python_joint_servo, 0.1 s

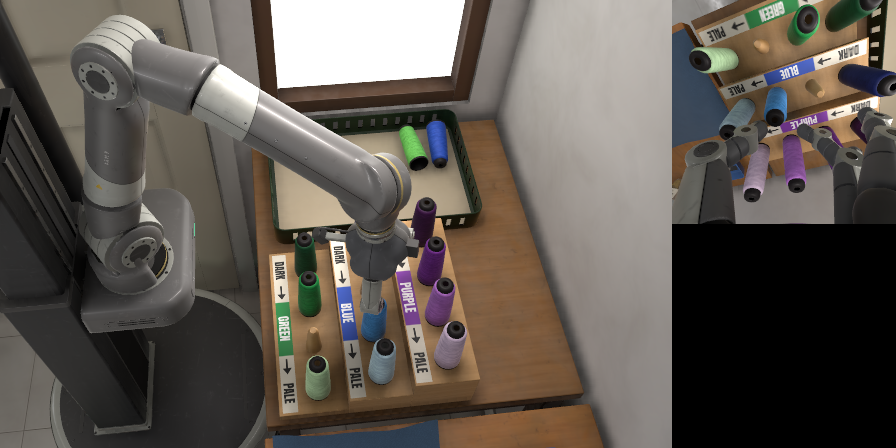R joints -34 9 -61 105 -11 77 -122, 509 -167 213, 9 0 -100, 35 94 3, 39, tips 0 -35 176, 30 103 172, 0 28 178, -30 103 172. Torso joints 580. Base. Camera 360 -745 1243, 7 57 -82, 99 -11 1
arm.servo_j([-0.598, 0.161, -1.065, 1.840, -0.185, 1.351, -2.123])
arm.gripper.move(0.039)
arm.move_thumb(0.000, -0.035, 0.176)
arm.move_index(0.030, 0.103, 0.172)
arm.move_middle(0.000, 0.028, 0.178)
arm.move_ring(-0.030, 0.103, 0.172)
torso.move(0.580)
base.move(0.000, 0.000, 0.000)

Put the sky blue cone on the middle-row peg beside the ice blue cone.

arm.servo_j([-0.639, 0.125, -1.003, 1.778, -0.269, 1.450, -2.224])
arm.gripper.move(0.046)
arm.move_thumb(0.000, -0.036, 0.176)
arm.move_index(0.030, 0.114, 0.166)
arm.move_middle(0.000, 0.034, 0.178)
arm.move_ring(-0.030, 0.114, 0.166)
